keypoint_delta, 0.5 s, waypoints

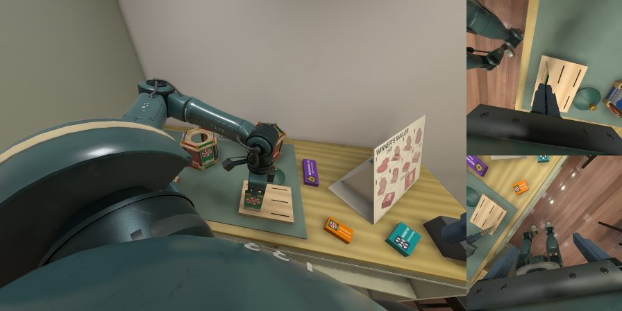R 307 195 25, 0 100 0, 67 0 -74, 110. L 71 434 283, 1 100 0, 18 0 98, 2. Base. Head 48 44. Camera 593, 0 69 72, 100 0 0

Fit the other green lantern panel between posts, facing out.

R500500500 L477396530492500496510500506 B500500500
